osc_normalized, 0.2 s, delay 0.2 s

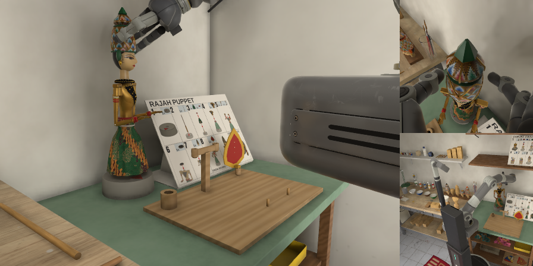R 806 83 445, 36 77 -53, 90 -43 0, 79, tips 0 -52 176, 30 119 162, 0 50 178, -30 113 166. Base. Camera -54 386 347, 83 -53 -19, -54 -84 0

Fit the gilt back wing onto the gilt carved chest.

[-0.041, -0.083, 0.055, 0.000, 0.000, 0.000, -0.05, 0.000, 0.000, 0.000, 0.000, 0.000, 0.000, 0.000, 0.000, 0.000, 0.000, 0.009, -0.005, 0.000, 0.000, 0.000]
